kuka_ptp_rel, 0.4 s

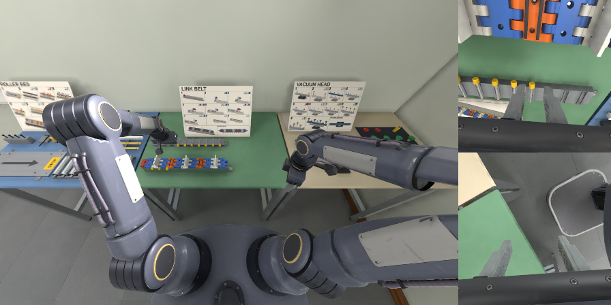R joints 25 5 30 127 -28 54 -46, 321 -233 191, 0 0 -100, -93 37 0, 67. L joints -2 40 -20 91 -5 27 -10, 578 309 102, 33 0 -94, 0 100 0, 26. Torso joints 584. Base. Head 0 53. Camera 47 0 740, 60 0 -80, 0 -100 0

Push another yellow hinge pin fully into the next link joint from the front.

R: PTP_REL {A1 0.03, A2 -0.15, A3 0.00, A4 0.12, A5 0.07, A6 -0.06, A7 -0.06}
L: PTP_REL {A1 3.09, A2 9.76, A3 2.10, A4 -10.56, A5 1.22, A6 0.47, A7 -0.42}
